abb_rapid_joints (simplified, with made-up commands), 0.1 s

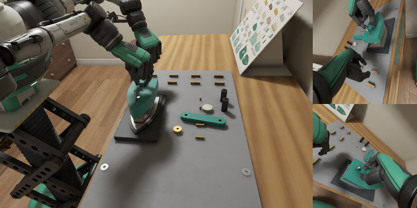R joints 109 24 -95 117 62 -86 95, 447 35 121, -1 2 -100, 100 1 -1, 4, tips 15 33 124, 16 60 125, 7 45 63, -10 42 56, -22 42 51. L joints 124 80 -118 129 91 -49 0, 427 199 90, 0 0 -100, -68 73 0, 13, tips 15 -28 125, 15 -66 126, 7 -44 73, -9 -40 66, -21 -39 59. Torso joints 232. Base. Camera 615 -492 442, -19 78 -60, 98 18 -9
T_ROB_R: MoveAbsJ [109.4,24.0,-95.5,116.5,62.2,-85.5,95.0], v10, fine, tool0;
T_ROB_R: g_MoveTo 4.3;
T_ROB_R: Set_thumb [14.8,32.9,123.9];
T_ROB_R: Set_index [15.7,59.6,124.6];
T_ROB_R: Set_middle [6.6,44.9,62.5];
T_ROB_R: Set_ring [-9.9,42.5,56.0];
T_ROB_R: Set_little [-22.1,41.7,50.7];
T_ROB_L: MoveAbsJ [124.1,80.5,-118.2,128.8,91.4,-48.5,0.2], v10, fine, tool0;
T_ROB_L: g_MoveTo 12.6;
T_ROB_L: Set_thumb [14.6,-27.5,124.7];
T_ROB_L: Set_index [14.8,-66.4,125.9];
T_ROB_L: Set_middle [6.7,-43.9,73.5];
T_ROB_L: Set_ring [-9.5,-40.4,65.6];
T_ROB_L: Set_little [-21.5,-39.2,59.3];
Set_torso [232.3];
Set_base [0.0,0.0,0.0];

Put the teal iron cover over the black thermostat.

T_ROB_R: MoveAbsJ [106.8,23.6,-97.7,116.7,58.5,-84.3,96.7], v200, fine, tool0;
T_ROB_R: g_MoveTo 0.0;
T_ROB_R: Set_thumb [18.1,59.5,113.1];
T_ROB_R: Set_index [20.6,35.6,113.4];
T_ROB_R: Set_middle [6.6,44.9,62.4];
T_ROB_R: Set_ring [-10.0,42.0,56.6];
T_ROB_R: Set_little [-21.5,41.8,51.3];
T_ROB_L: MoveAbsJ [124.1,80.5,-118.2,128.9,91.4,-48.5,0.2], v10, fine, tool0;
T_ROB_L: g_MoveTo 12.4;
T_ROB_L: Set_thumb [14.7,-28.2,124.7];
T_ROB_L: Set_index [14.7,-66.2,125.8];
T_ROB_L: Set_middle [6.6,-44.0,73.3];
T_ROB_L: Set_ring [-9.5,-40.6,65.3];
T_ROB_L: Set_little [-21.3,-39.2,59.4];
Set_base [0.1,-0.1,0.0];
